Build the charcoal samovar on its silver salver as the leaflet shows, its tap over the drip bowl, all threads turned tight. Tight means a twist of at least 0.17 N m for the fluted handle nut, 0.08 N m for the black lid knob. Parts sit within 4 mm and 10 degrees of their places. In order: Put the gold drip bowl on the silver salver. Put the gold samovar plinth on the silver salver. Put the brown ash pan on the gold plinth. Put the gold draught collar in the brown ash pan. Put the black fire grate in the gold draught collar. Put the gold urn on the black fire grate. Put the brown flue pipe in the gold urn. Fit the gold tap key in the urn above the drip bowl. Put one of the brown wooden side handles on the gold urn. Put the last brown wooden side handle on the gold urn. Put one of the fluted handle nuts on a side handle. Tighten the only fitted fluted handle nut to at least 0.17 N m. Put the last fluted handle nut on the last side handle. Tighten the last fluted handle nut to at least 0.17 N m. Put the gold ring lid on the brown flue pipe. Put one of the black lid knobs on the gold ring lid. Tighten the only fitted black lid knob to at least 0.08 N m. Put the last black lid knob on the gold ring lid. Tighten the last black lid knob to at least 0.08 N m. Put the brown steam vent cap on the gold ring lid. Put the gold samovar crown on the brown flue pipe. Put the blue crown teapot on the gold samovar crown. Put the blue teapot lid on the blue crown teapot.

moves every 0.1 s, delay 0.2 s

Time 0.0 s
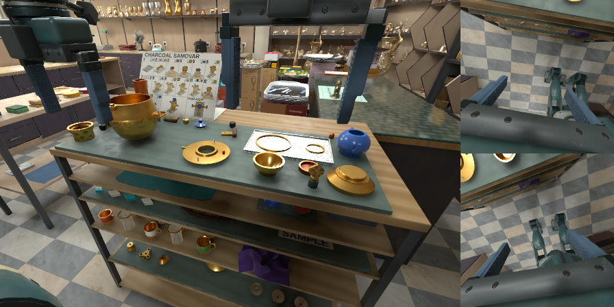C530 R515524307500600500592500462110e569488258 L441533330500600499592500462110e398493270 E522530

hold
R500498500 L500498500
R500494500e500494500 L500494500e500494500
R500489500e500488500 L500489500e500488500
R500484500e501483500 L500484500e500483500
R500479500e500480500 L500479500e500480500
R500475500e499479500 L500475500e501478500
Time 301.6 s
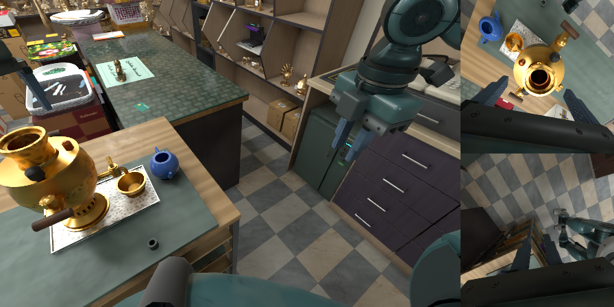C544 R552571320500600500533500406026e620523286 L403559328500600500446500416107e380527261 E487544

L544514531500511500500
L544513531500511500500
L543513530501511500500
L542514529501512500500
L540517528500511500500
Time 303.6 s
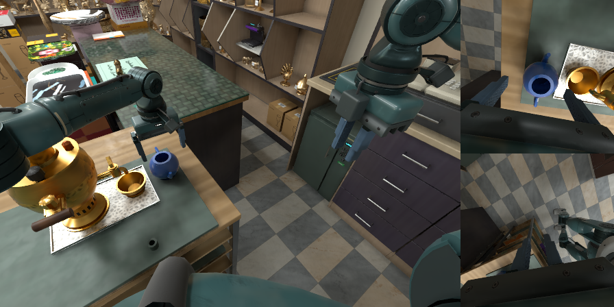C544 R552571320500600500533500406026e620523286 L452613362500600500415500448107e422549294 E487544

L496500500500515500500
L492501501500529500500
L491507501500528500500
L494513501500520500500
L497521501500511500500
L499528500
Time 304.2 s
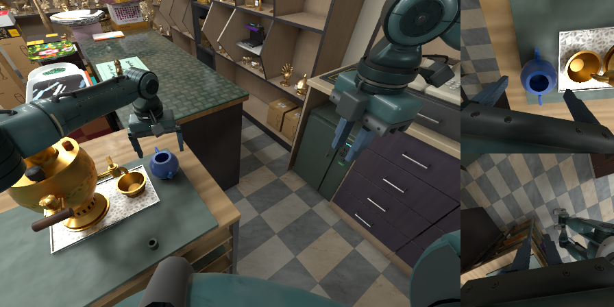C544 R552571320500600500533500406026e620523286 L449614362500600500403500477107e420550294 E487544

L500530499
L500526500
L500515501500500501500
hold
L501499500500500500500
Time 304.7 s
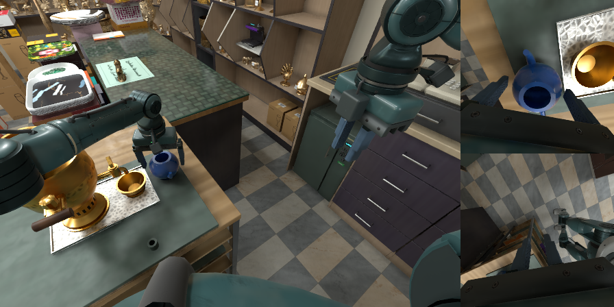C544 R552571320500600500533500406026e620523286 L448628363500600500401500486107e423558293 E487544

hold
hold
L500500500
L500500500500500500460
L500500500500500500460
L500500500500500500460
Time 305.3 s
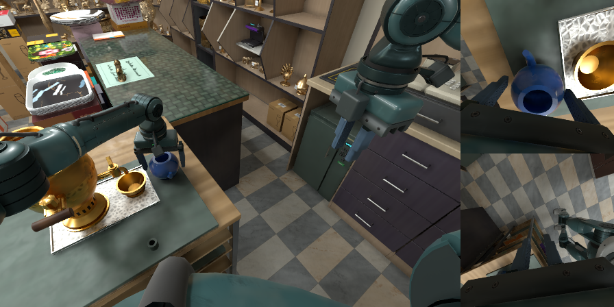C544 R552571320500600500533500406026e620523286 L448629363500600500401500486107e424558293 E487544

L500500500500500500460
L500500500500500500490
L500500500500500500490
L500492500500500500490e497492501
L500479500
L500466500
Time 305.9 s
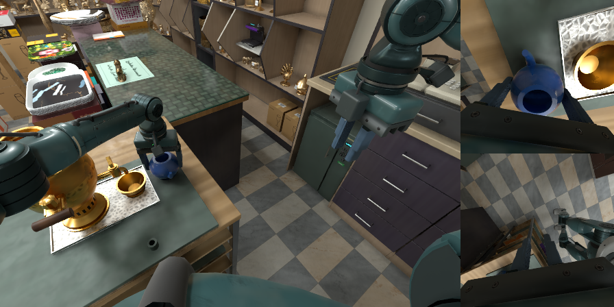C544 R552571320500600500533500406026e620523286 L448629363500600500401500486091e424558293 E487544

L500459500
L500457500
L500457500
L500457500
L500457500e500475500
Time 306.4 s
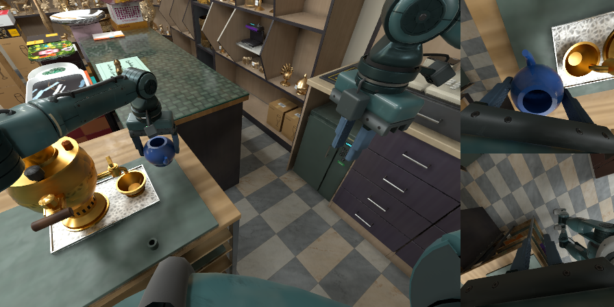C544 R552571320500600500533500406026e620523286 L448611363500600500401500486091e420549294 E487544

L500458500500499500500
L499457499500498500500
L497457498500494500500
L493457496500487500500
L487459492500476500500
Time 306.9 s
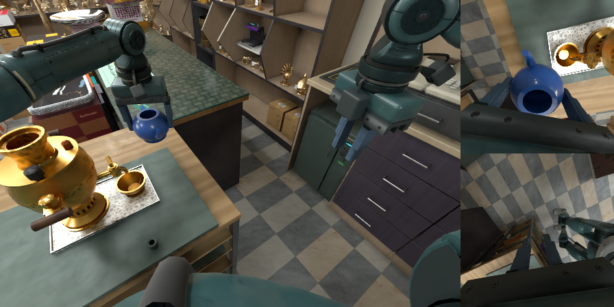C544 R552571320500600500533500406026e620523286 L448587362500600500401500485091e419536293 E487544

L481462488500465500500e485480491
L477468486500458499500e480482488
L474475485501454499500e477485487
L474481485501453500500
L474485485500452500500
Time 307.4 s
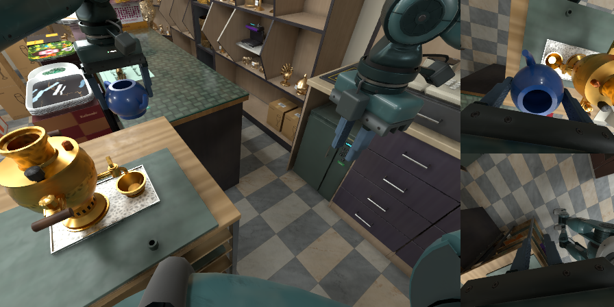C544 R552571320500600500534500406026e620523286 L440566358500600500422500437091e413526289 E487544

L475488485500452499500
L475490485500452500500e480494484
L474490485500452500500e481493484
L474490485501452500500e481495484
L475491485501452500500e483496484
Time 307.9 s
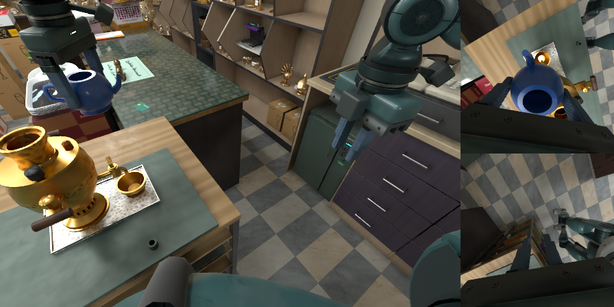C544 R553571320500600500533500406026e620523286 L426558349500600500502500400091e401522281 E487544

L475490485500452499500e485494484
L474490485500452499500
L474490485500452500500
L475493484500453500500
L475495485501453500500e486498482
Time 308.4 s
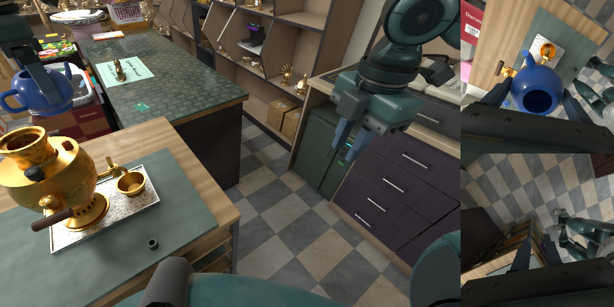C544 R552571320500600500533500406026e620523286 L411553341500600500581500442091e391519272 E487544

L479504488501462500500e487500484
L488516492500476500500
L494517496499488500500
L498509499
hold
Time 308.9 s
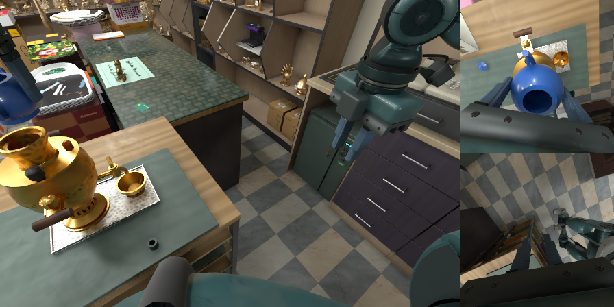C544 R552571320500600500533500406026e620523286 L400554334500600500599500512091e384520264 E487544

hold
L500499500501500500500
L500499500
hold
L501500496
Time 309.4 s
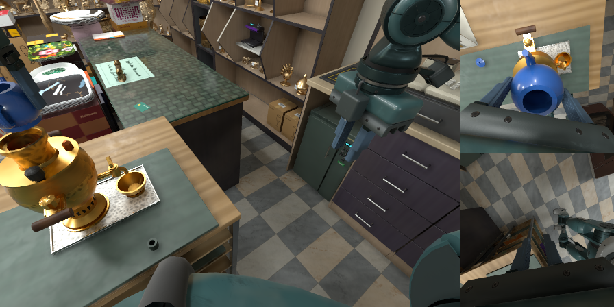C544 R552571320500600500533500406026e620523286 L399557333500600500599500516091e383522263 E487544

L502503489
L503505485500500499500
L502507485
L501510490499501499500
L501513496
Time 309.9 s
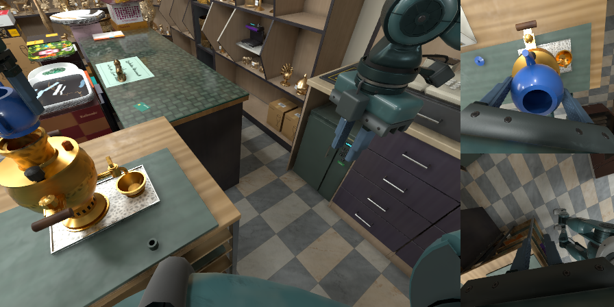C544 R552571320500600500533500406026e620523286 L400558329500600500599500516091e380523260 E487544

L501512499
hold
hold
L500501500
hold
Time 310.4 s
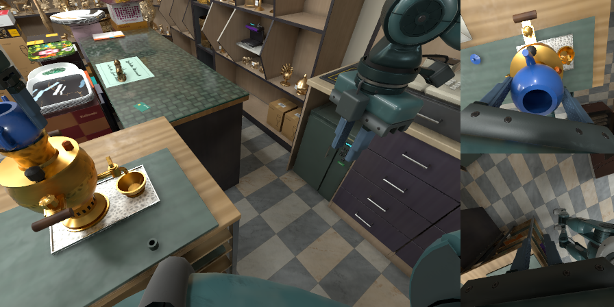C544 R552571320500600500533500406026e620523286 L400563327501600500599499515091e378525257 E487544

L500502500500500501512
hold
hold
hold
L500492500
L500478500
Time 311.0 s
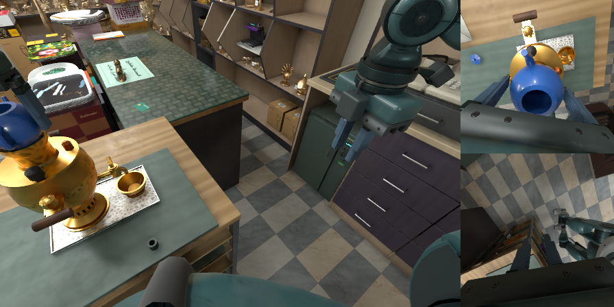C544 R552571320500600500533500406026e620523286 L400564327501600500599499515103e378526257 E487544

L500470500e506485502
L500470500
L499478500
L500490500
hold
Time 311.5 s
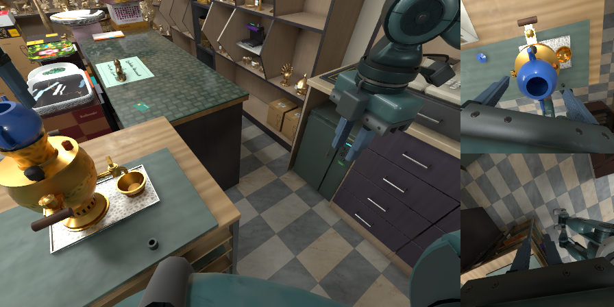C544 R552571320500600500533500406026e620523286 L400551327501600500599499515103e380520258 E487544

hold
E502500
E517500
E544500
E578500
E608500
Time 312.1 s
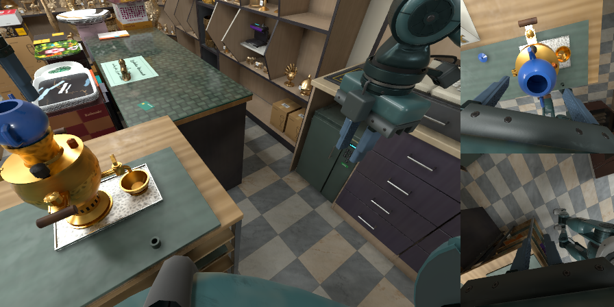C544 R556571318500600500530500405026e622523282 L404550330501600500599500511103e382519263 E489544

E629500
E637500
E631500
E612500
E582500
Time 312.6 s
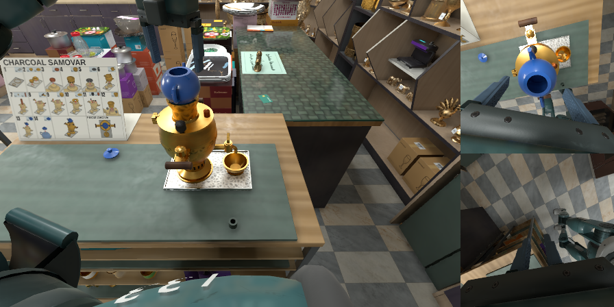C544 R598571269500600500469500405026e630523201 L482550368500600499587500451103e425519326 E524544

hold
hold
hold
hold
hold
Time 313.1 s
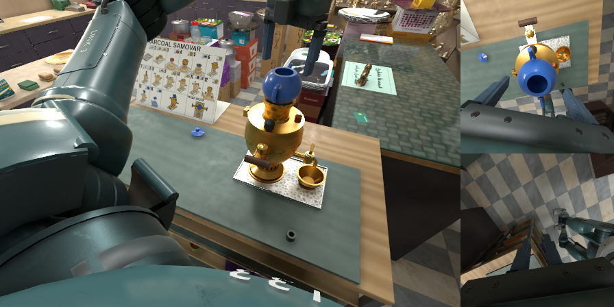C544 R606571233500600500438500422026e612523158 L531550366500600499565499424103e463519347 E545544

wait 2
L498485502500499500460e501487496
L494473505500497500460e500476492
L483476512500493500460e492480492
L472488521500488500460e484493497
L466505527500486500460e477506501
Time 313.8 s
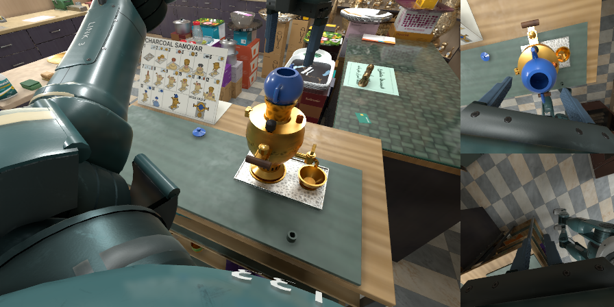C544 R606571233500600500437500422026e612523158 L530544367500600499566499425089e464514345 E545544

L464520528500485500460e474513503
L464526528500485500500
L464527527500486500500
L465527527500486500500
L465526527501485500500
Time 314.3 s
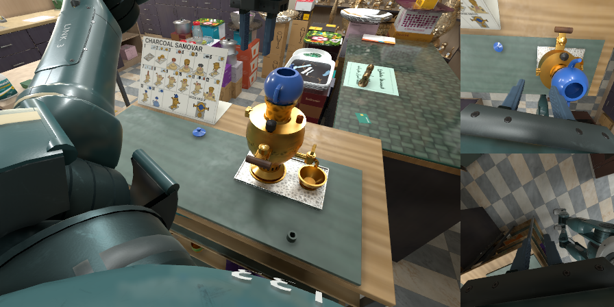C544 R606571233500600500437500422026e612523158 L513548381500600499583499444044e452517345 E545544

L464527527501485501500
L464527527500486501500e485511498
L465527527500486500500e488508498
L465526527501486500500
L467529525501486500500
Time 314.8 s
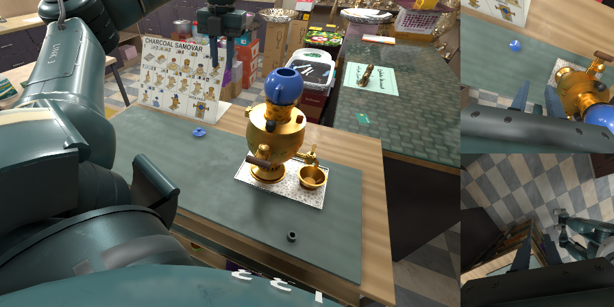C544 R606571233500600500437500422026e612523158 L493564396500600499595500470031e441525345 E545544

L471532522500488500500
L475536519500490501500
L480539516501492501500
L485541512501494500500
L489543508500495500500
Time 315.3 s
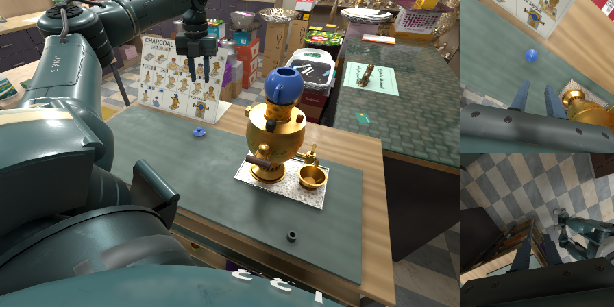C544 R606571233500600500437500422026e612523158 L476581408500600499600500494031e438532345 E545544

L494543504
L498542502
L499542501
L500541500
L501536500
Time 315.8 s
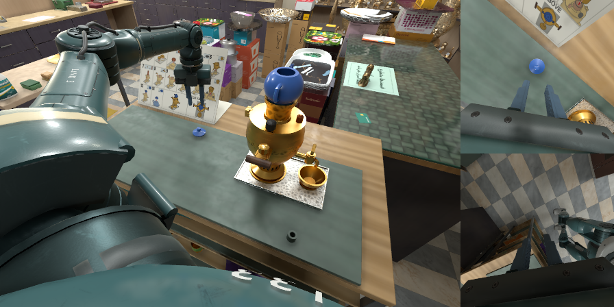C544 R606571233500600500437500422026e612523158 L471604412500600499600500501031e439540346 E545544

L501528500e506507501
L500515500
L500504500
hold
hold
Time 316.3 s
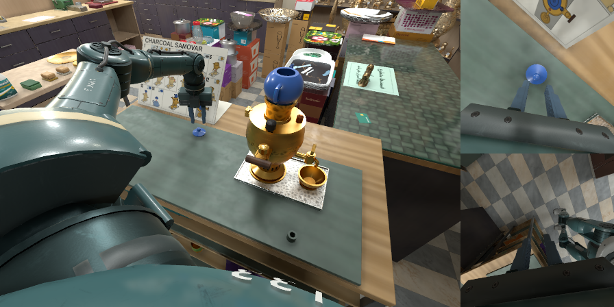C544 R606571233500600500437500422026e612523158 L471621413500600500600500501031e442545347 E545544

L498510502
L497519504
L499523503
L500521501501500499500
L500513500
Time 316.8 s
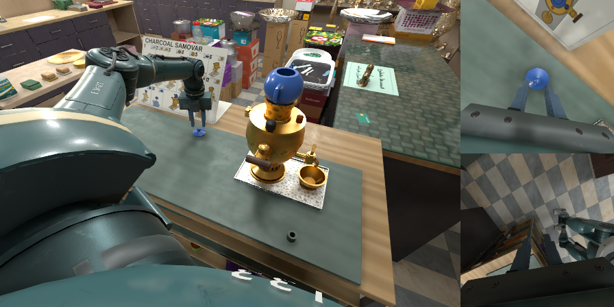C544 R606571233500600500437500422026e612523158 L470627414500600499600500502031e444547347 E545544

L499504500500500500500
L500500500
hold
L501500500500500500470
L500500500
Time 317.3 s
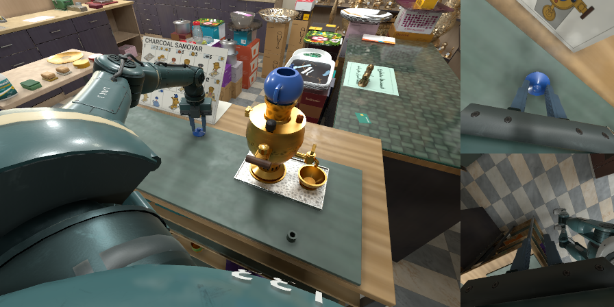C544 R606571233500600500437500422026e612523158 L470632414500600500600500501031e446550348 E545544

hold
hold
L500498500
L500485500
L500470500
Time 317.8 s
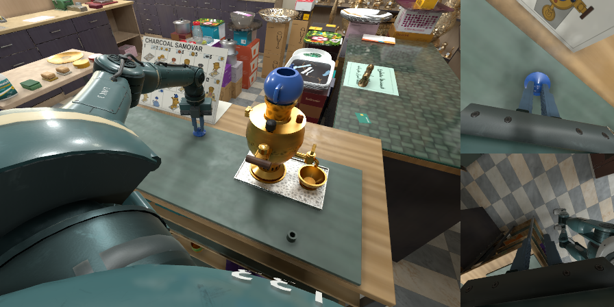C544 R606571233500600500437500422026e612523158 L470631414500600500600500501014e446550348 E545544

L500460500
L501456499e489481498
L502455498500501500500e491481497
L505455496500502500500e492482497
L510455493500503500500
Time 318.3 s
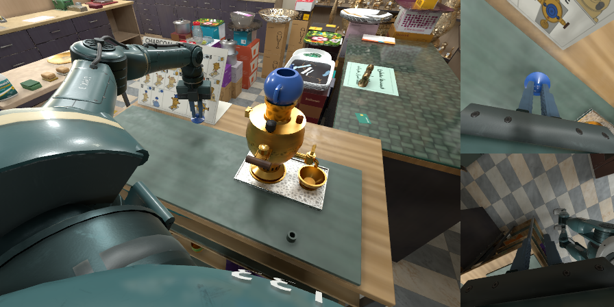C544 R606571233500600500437500422026e612523158 L470613413500600500600500501014e440544347 E545544

L514455490500505501500
L519457486499507500500
L524459483499509500500
L529462480500511500500
L533464477500513500500
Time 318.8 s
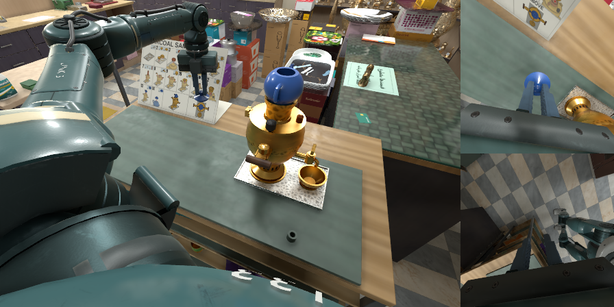C544 R606571233500600500437500422026e612523158 L478588408500600500600500491014e437535345 E545544

L534466476500513500500
L535467475499513500500e512484501
L536467475499514500500
L536466475500514500500
L535467475500513500500
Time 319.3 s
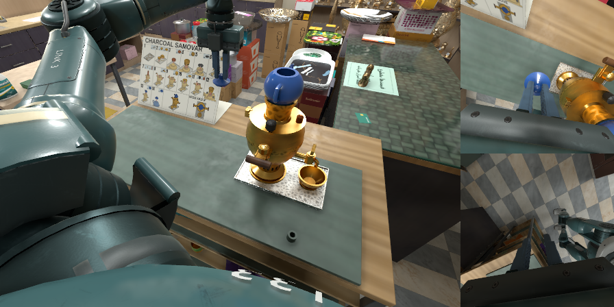C544 R606571233500600500437500422026e612523158 L496568395500600500594500467014e441528345 E545544

L535466475500513500500
L535466475499514500500e525481499
L535466475499514500500e526478496
L535466475500513500500e528479495
L534469475500513500500e529480494
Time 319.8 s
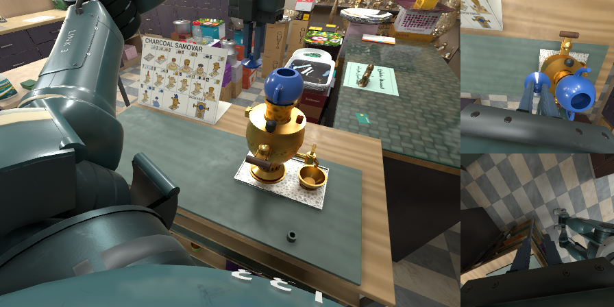C544 R606571233500600500437500422026e612523158 L516550381500600500582500443014e452519346 E545544

L533479476500513500500e526481493
L530493478500512500500e521488494
L519510487500507500500
L508521495500503500500
L502517500
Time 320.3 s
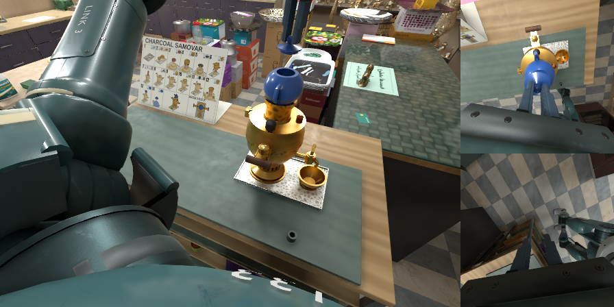C544 R605571233500600500437500422026e612523158 L533539368500600500566501425014e467509343 E545544

hold
hold
L500499499
L499500499
L495504495500500499500
